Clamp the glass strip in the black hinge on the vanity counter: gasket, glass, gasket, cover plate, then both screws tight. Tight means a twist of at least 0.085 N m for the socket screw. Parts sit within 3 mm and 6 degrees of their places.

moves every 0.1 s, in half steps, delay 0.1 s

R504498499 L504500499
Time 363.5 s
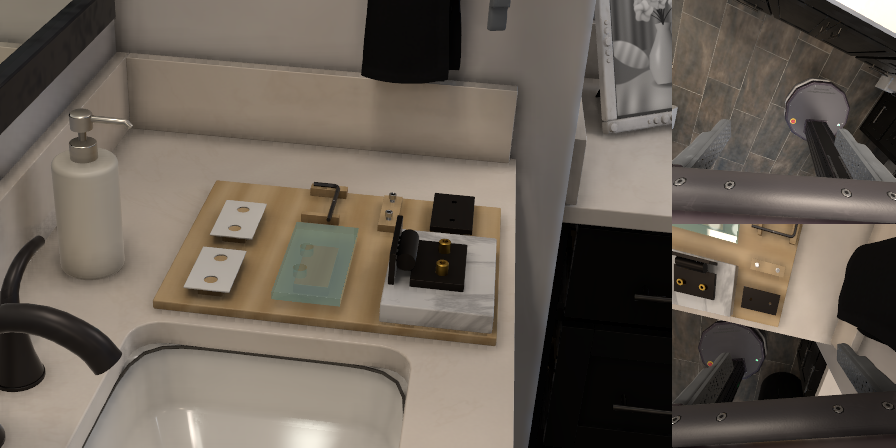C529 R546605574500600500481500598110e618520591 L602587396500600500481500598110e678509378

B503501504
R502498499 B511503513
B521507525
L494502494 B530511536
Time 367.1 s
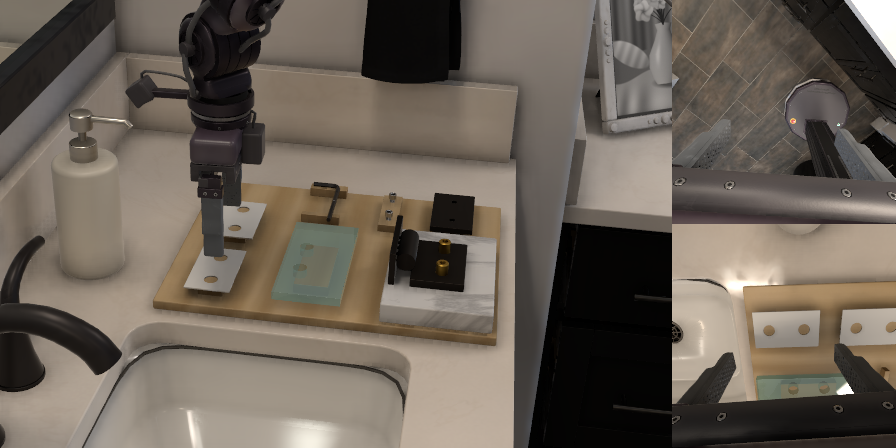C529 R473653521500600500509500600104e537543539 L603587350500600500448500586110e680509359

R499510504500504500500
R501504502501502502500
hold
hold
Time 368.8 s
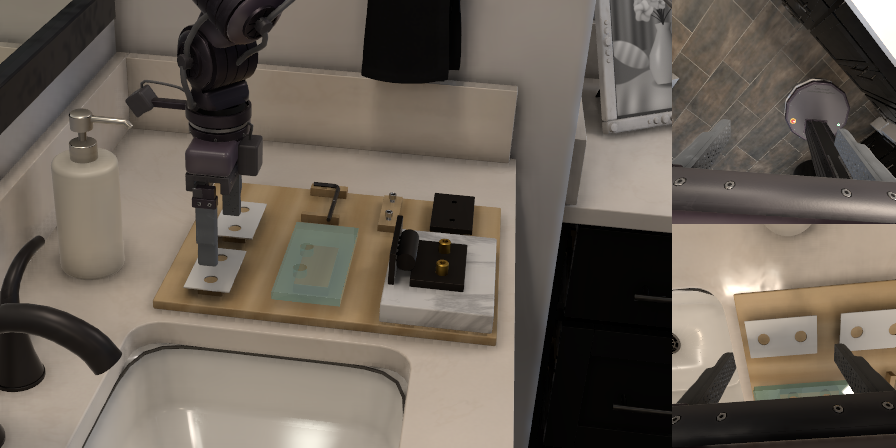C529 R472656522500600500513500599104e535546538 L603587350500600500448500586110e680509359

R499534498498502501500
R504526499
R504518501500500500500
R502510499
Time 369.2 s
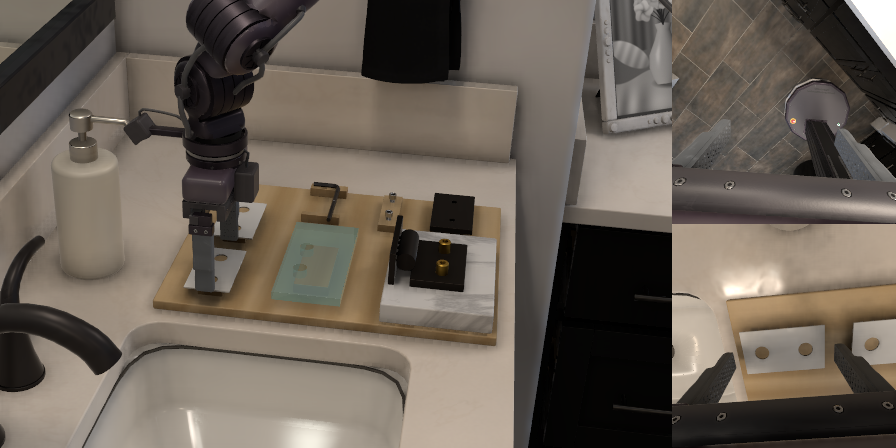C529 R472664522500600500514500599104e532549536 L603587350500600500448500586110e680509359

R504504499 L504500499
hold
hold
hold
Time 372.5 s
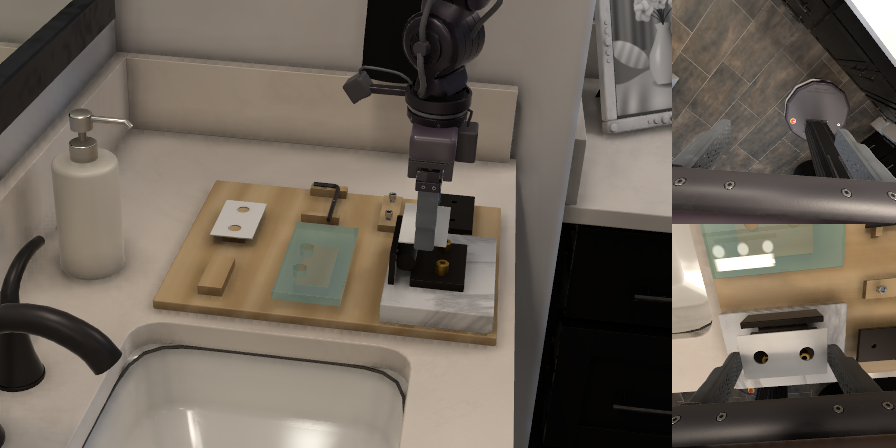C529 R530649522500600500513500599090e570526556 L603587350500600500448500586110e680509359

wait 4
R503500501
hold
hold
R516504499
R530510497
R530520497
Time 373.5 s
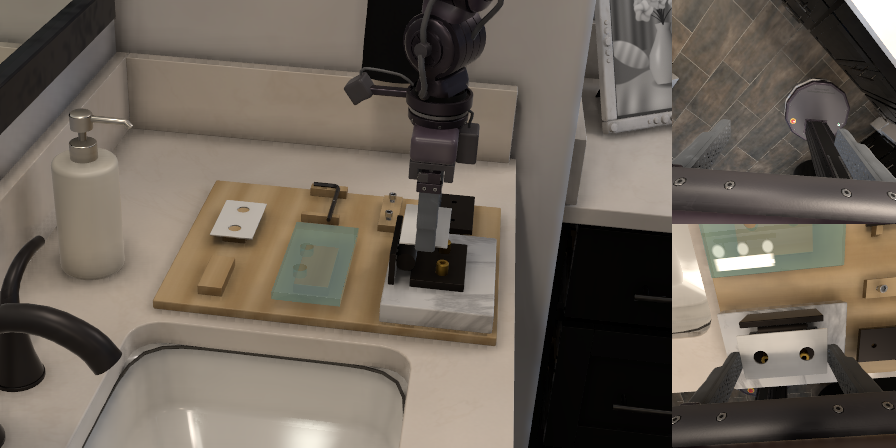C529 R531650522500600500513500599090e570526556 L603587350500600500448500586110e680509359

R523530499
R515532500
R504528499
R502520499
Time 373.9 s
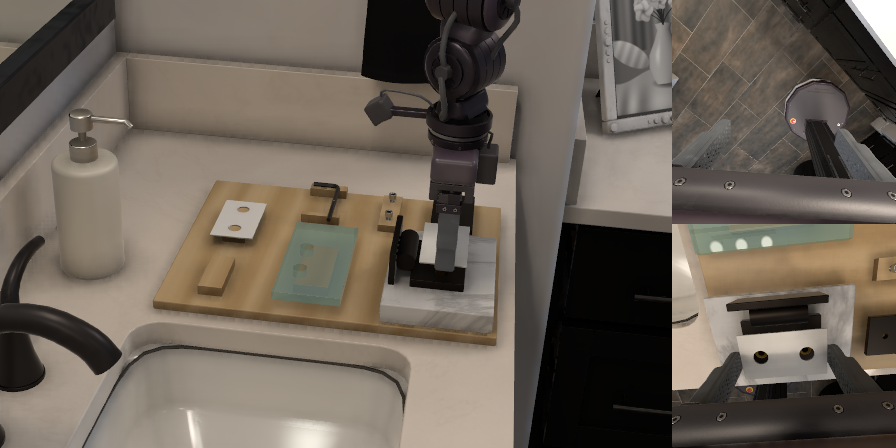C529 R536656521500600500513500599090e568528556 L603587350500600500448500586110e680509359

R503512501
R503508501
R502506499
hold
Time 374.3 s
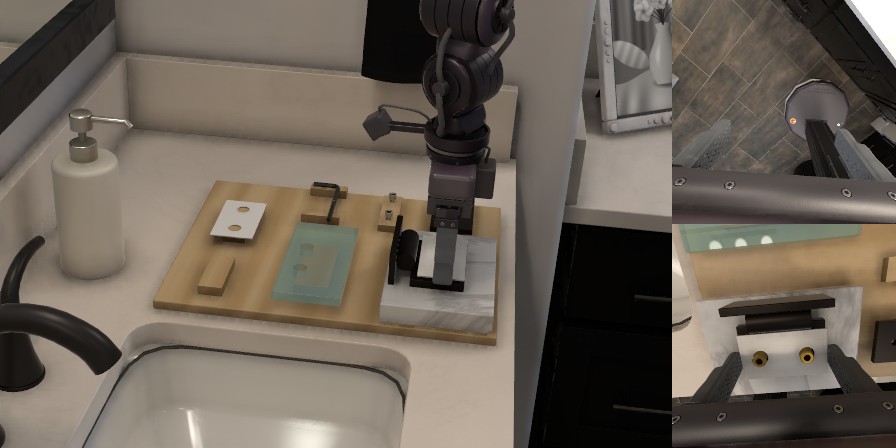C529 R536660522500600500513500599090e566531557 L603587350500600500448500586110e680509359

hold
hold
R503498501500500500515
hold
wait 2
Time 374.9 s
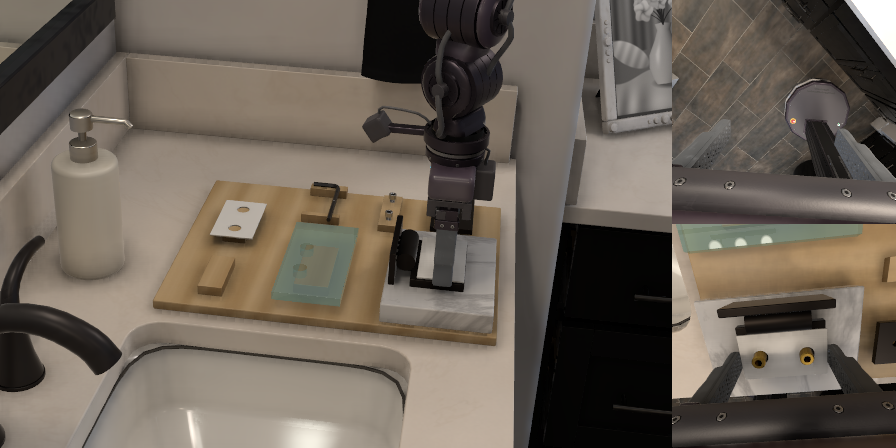C529 R536660522500600500513500599090e566532557 L603587350500600500448500586110e680509359

hold
hold
R502488499
R504470499
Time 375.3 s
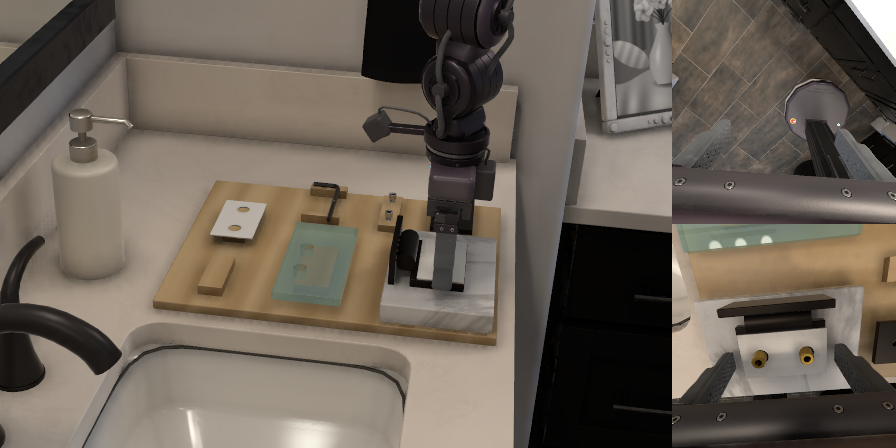C529 R536660522500600500513500599105e566532557 L603587350500600500448500586110e680509359

R499454503500482500500e520462485
R489446506500448500500
R469456514500422500500
R438478528500406500500
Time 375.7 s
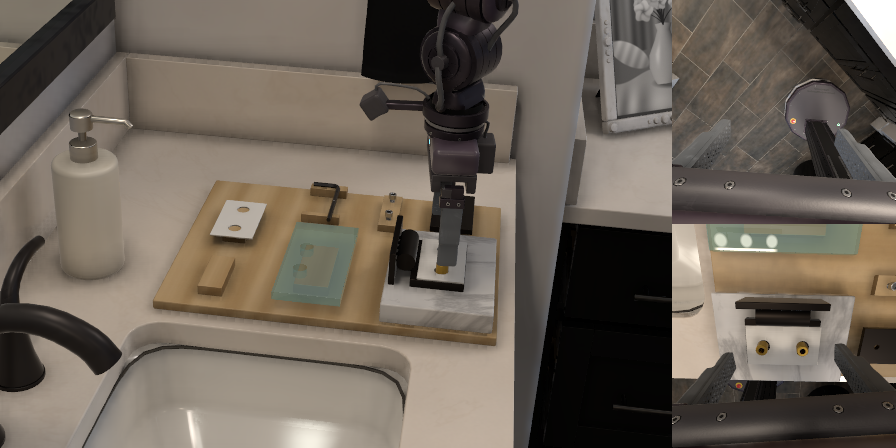C529 R534651522500600500495500600105e570524554 L603587350500600500448500586110e680509359

R417494537500398500500
R408502540500396500500e452508482
R412504541501402502500e451508478
R423502535501412502500e456510481
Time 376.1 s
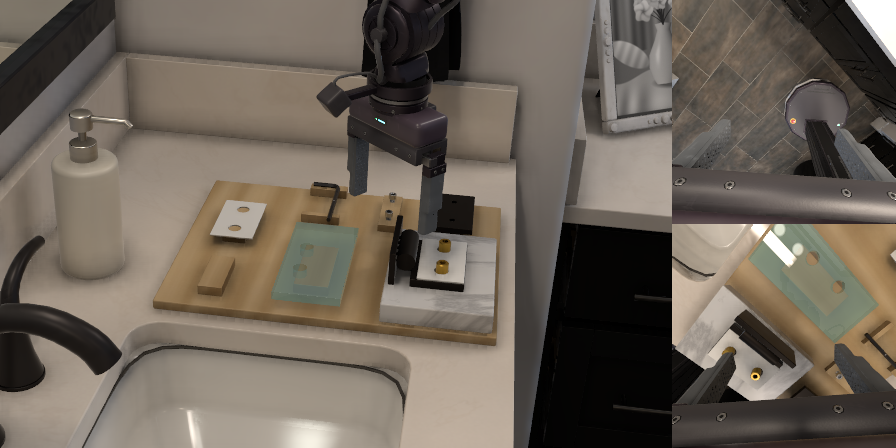C529 R517649529500600500427501569105e564524551 L603587350500600500448500586110e679509359

R442498527501430502500e463510483
R462498519501452502500
R478498509501470502500
R489498506500484500500
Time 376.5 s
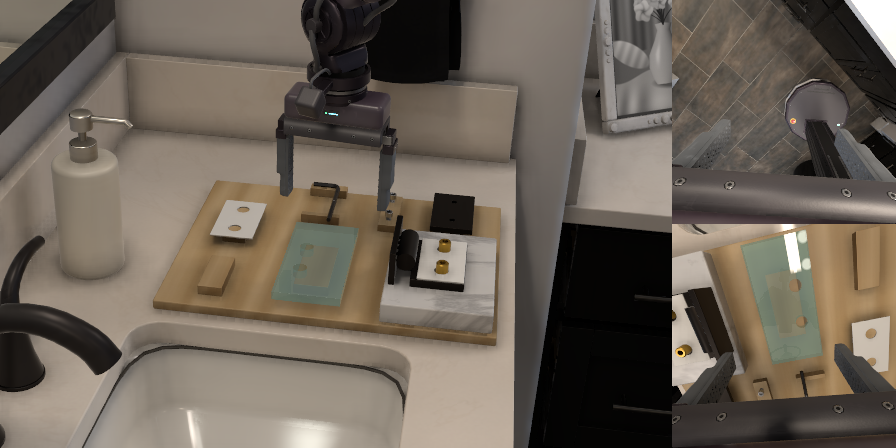C529 R503649536500600500402500522105e556525547 L603587350500600500448500586110e680509359

R497498503500492500500
hold
hold
hold
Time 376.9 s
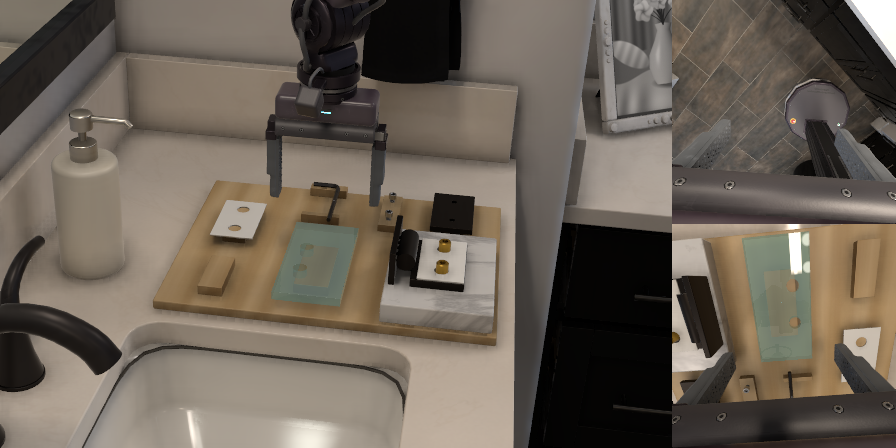C529 R501650537500600500401500513105e555526547 L603587350500600500448500586110e680509359

hold
R502498499
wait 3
R502518499500500500488
R502540499
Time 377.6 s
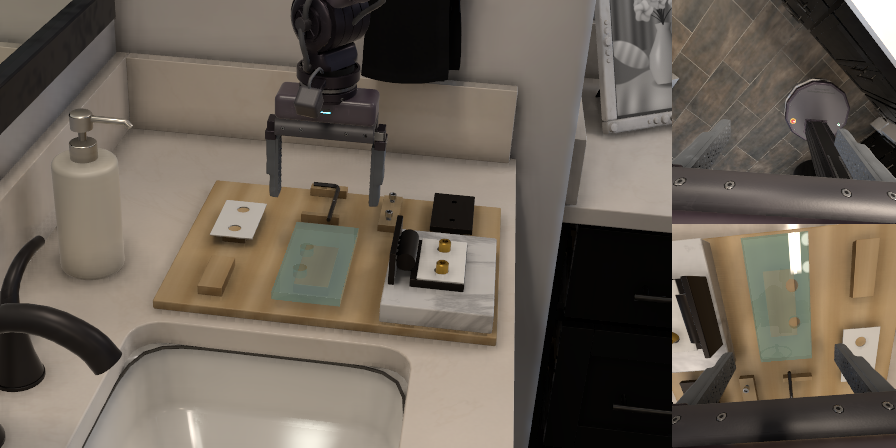C529 R501650537500600500401500513105e555526547 L603587350500600500448500586110e680509359

R502552499
R500550500
R502542499
R502532499
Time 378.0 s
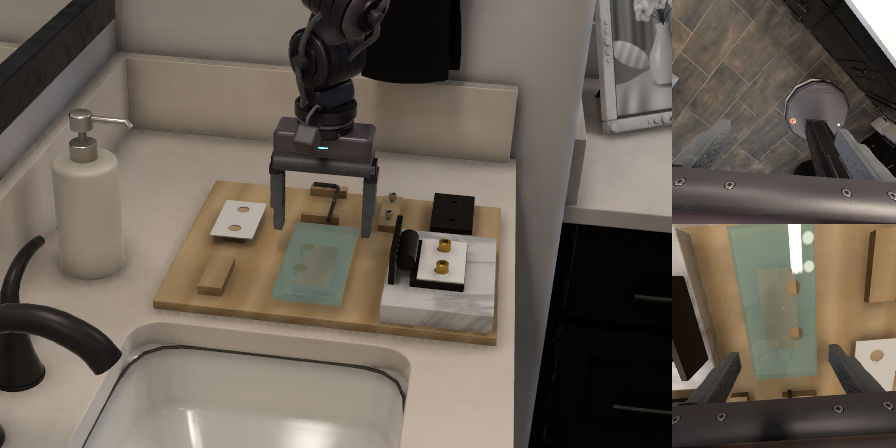C529 R501661537501600500401501513093e550534549 L603587350500600500448500586110e680509359

R504520499
R502508499
R502502499
hold
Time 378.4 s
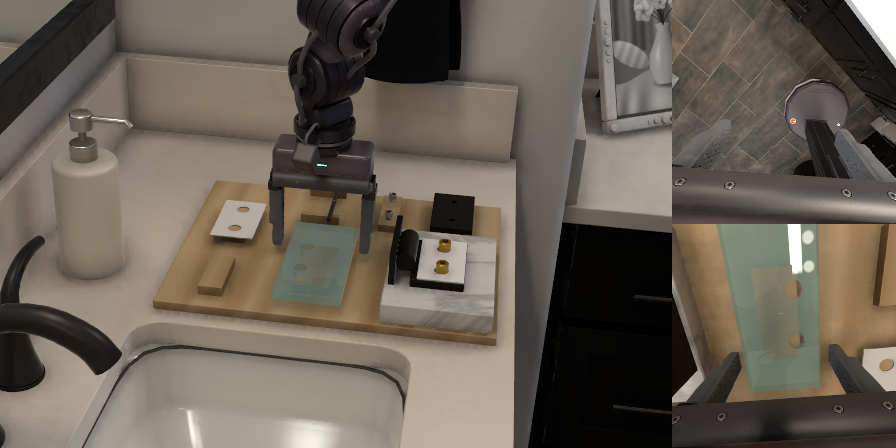C529 R501666537500600500401500513093e549538550 L603587350500600500448500586110e680509359

hold
hold
R504498501501500502460
R504498501501500502460
R504498499500500500460
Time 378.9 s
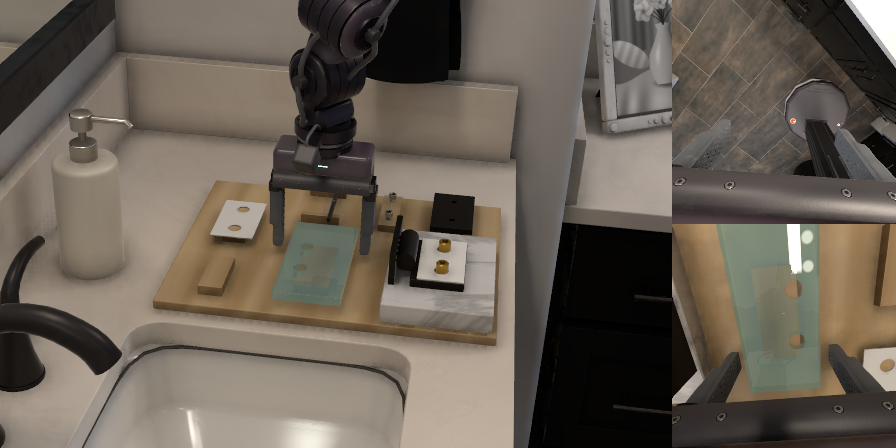C529 R501666537500600500401500513093e549538550 L603587350500600500448500586110e680509359

R502498499500500500460
R502498499500500500460
R502498499500500500490
R502488499500500500490
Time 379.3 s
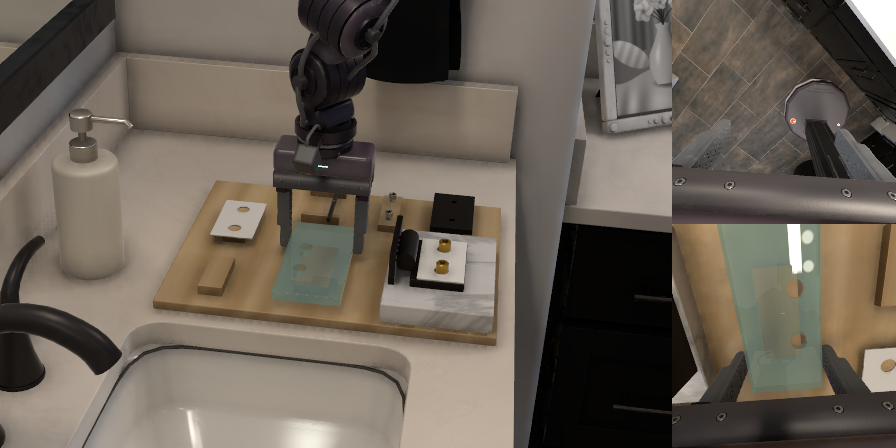C529 R501666537500600500401500513076e549539550 L603587350500600500448500586110e680509359

R502474499500500500490
R502454499e511462488
R504436499e518450484
R522432495e532446488
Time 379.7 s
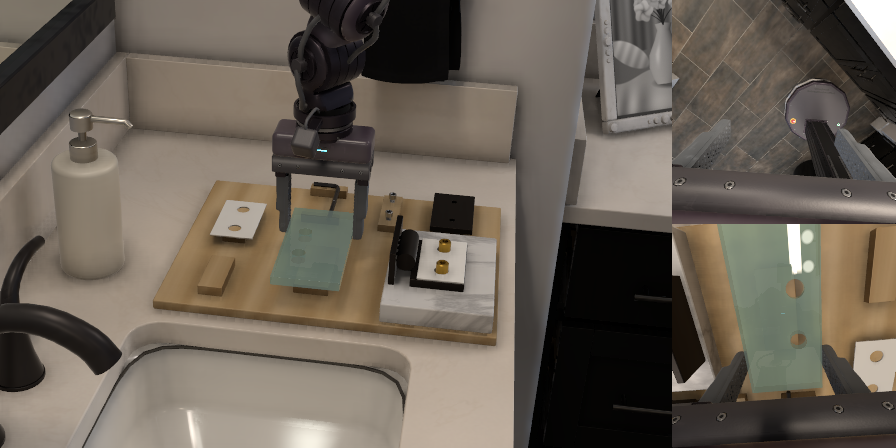C529 R500659537500600500401500513076e550534549 L603587350500600500448500586110e680509359

R550438492e546442492
R577458490498500501500e551448496
R593482489e548460499
R599498489e544468499
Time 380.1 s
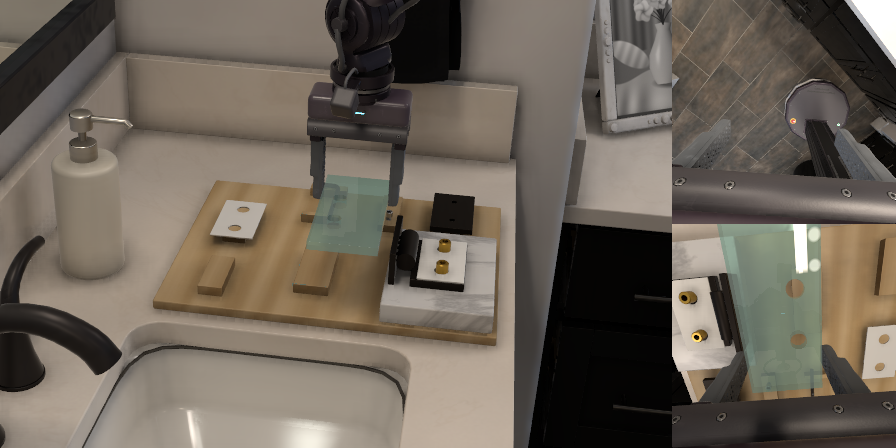C529 R513648535500600500401500513076e560521547 L603587350500600500448500586110e680509360

R599502489e539472496
R591502488
R574500489
R556498492
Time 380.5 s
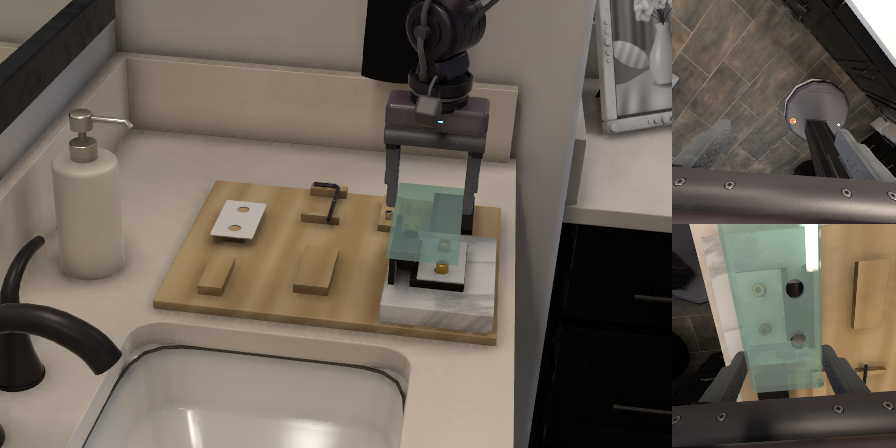C529 R533649532500600500401500513076e569515546 L603587350500600500448500586110e680509359

R538498494e520496504
R522498497e518504511
R515498500e514508512
Re509506510
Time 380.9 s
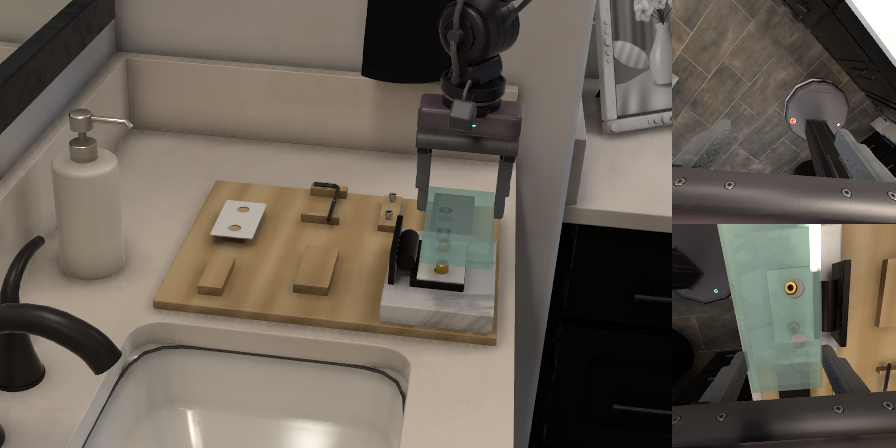C529 R540649532500600500401500513076e574514547 L603587350500600500448500586110e679509359

R504498501
hold
hold
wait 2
R502512499
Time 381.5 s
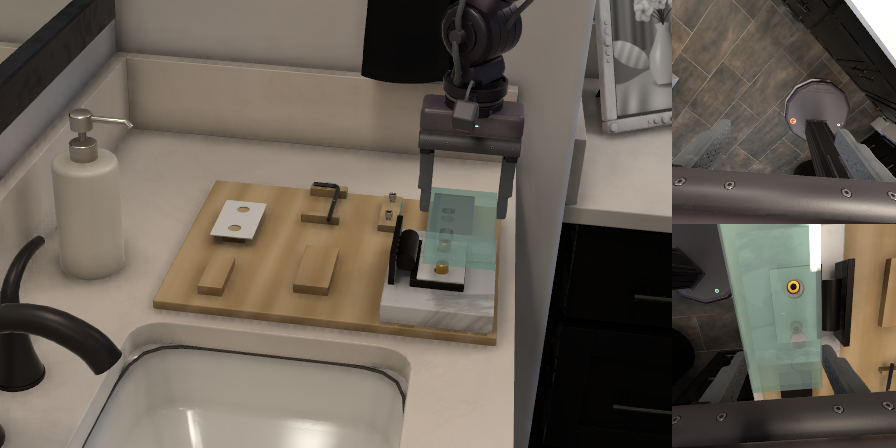C529 R541650532500600500401500513076e575514548 L603587350500600500448500586110e679509359

R502528499498502501500
R502534499
R503530501
R504522501
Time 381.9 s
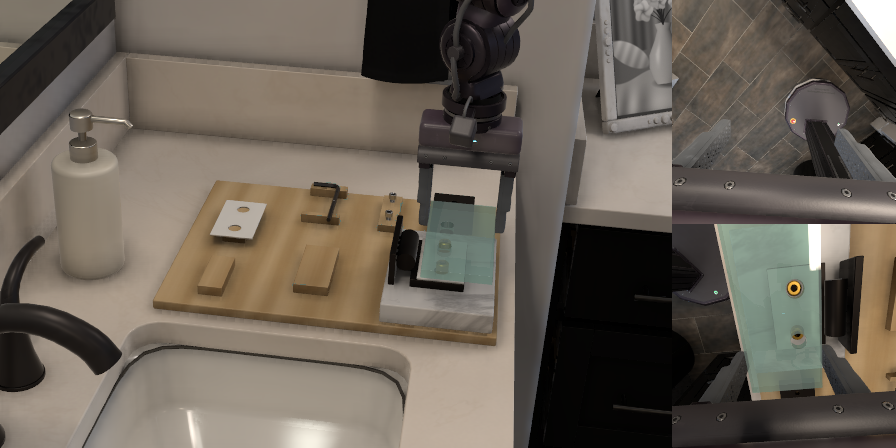C529 R541655532500600499401500514076e571519550 L603587350500600500448500586110e680509359

R504512499
R504506499
R502504499
hold
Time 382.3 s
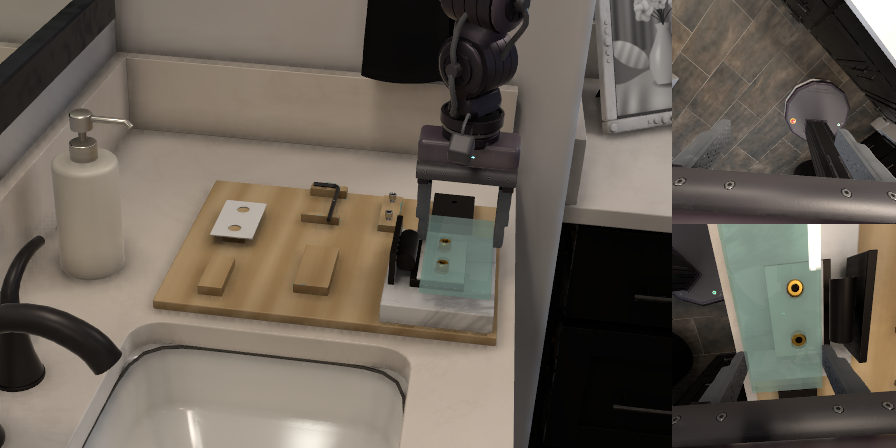C529 R541659532500600499401500514076e568522552 L603587350500600500448500586110e680509359

R501498497
R501498497500500500500
hold
hold
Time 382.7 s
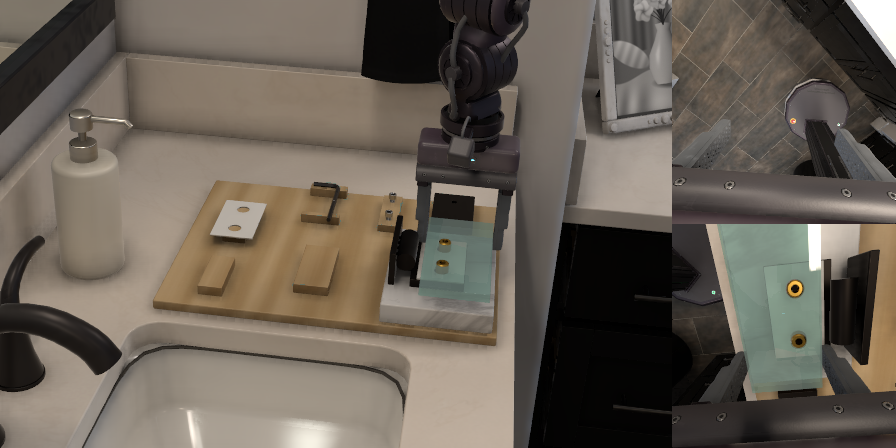C529 R541660532500600500401500514076e568523552 L603587350500600500448500586110e680509359

R504498501500500500510
hold
hold
hold
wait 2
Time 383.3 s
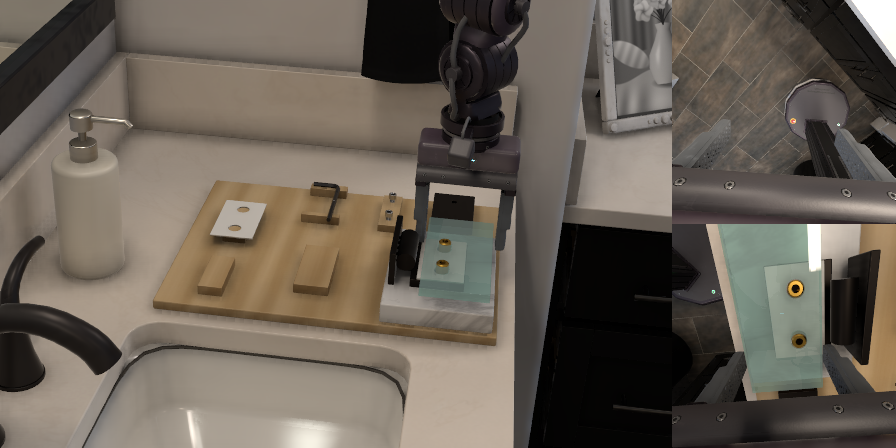C529 R541660532500600500401500514086e568523552 L603587350500600500448500586110e680509359

R502496499
R502480499
R498462501500504500500
R483450506500526500500
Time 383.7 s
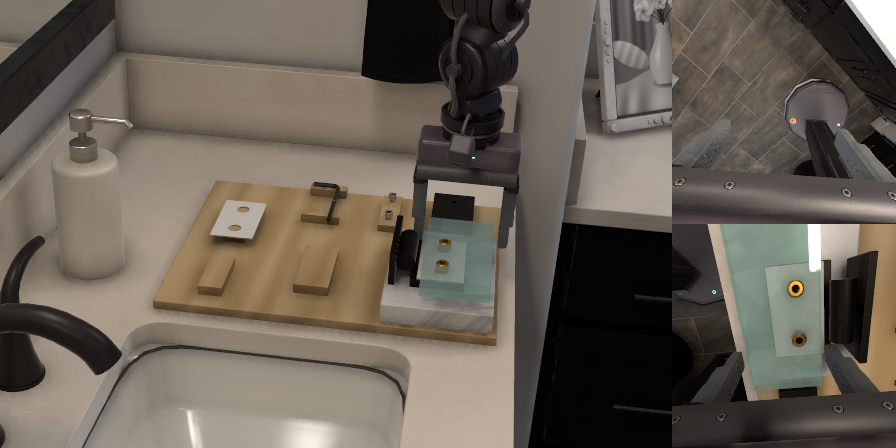C529 R541658532500600500401500514086e569521552 L603587350500600500448500586110e680509359

R464448512500550500500
R433466521500564500500
R404488529500568500500
R393500532500566500500
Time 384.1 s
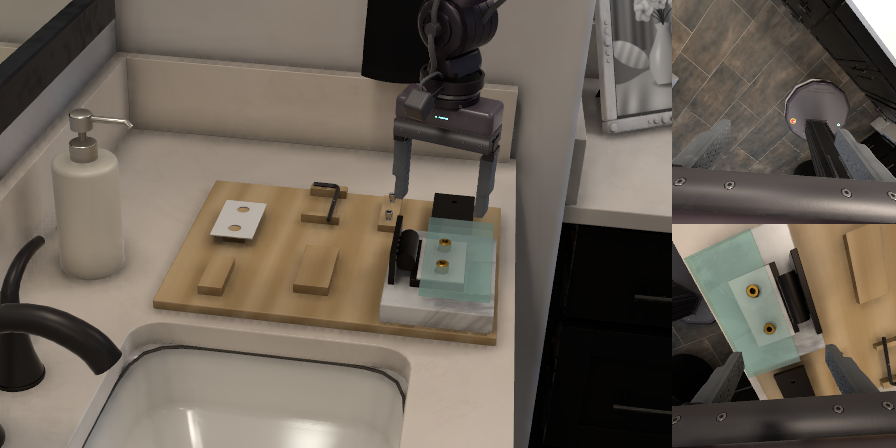C529 R532648534500600500411500546086e574518551 L604587350500600500448500586110e679509359

R393502534500566500500
R395502534500566500500e451554512
R398500531501566502500e448560508
R398504531501566502500e443572506
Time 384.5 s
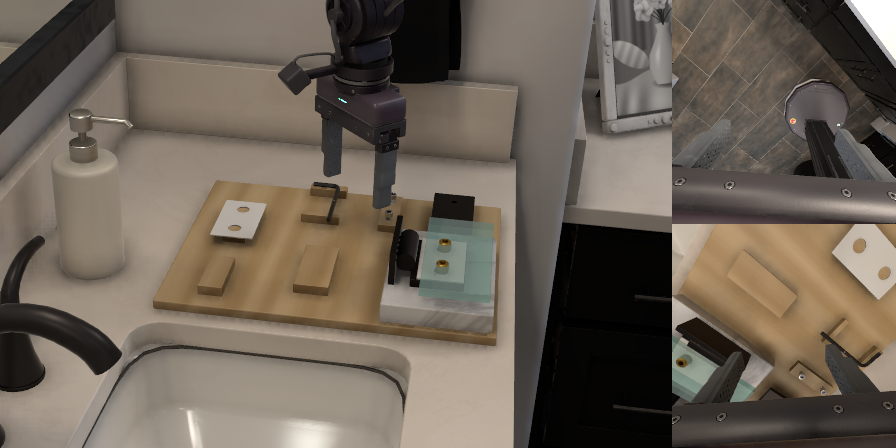C529 R507649542500600500445500584086e563529555 L603587350500600500448500586110e679509359

R402510529501564502500
R426514524503550501500
R449514517502534499500
R460514513501526502500
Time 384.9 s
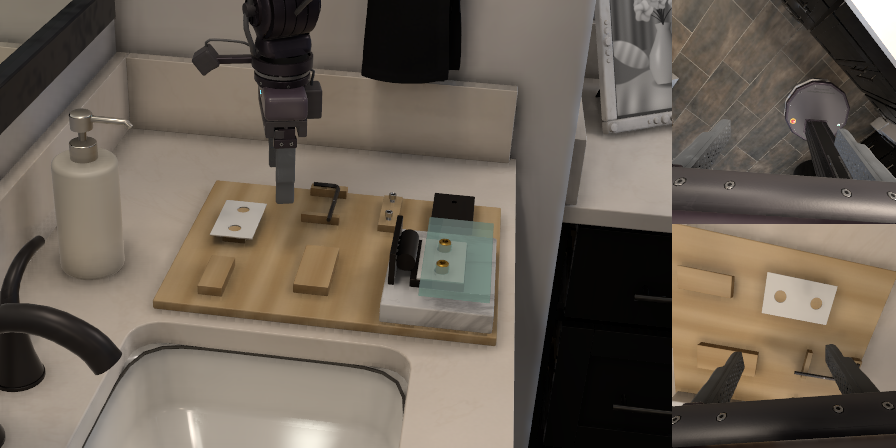C529 R486651548500600500489500599086e552546556 L603587350500600500448500586110e680509359

R468512512501524502500
R474508510501522502500
R480508504501516502500
R487504500501508502500
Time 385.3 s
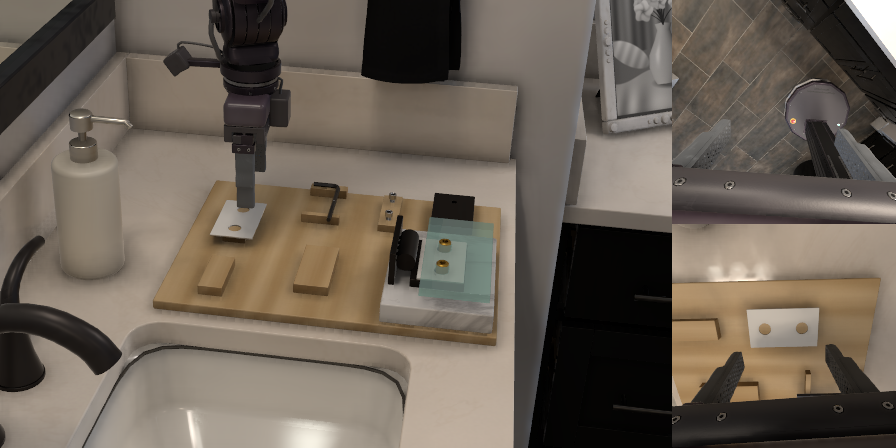C529 R478655551501600500509500600086e546554553 L603587350500600500449500586110e680509359

R494500500500504500500
hold
hold
hold
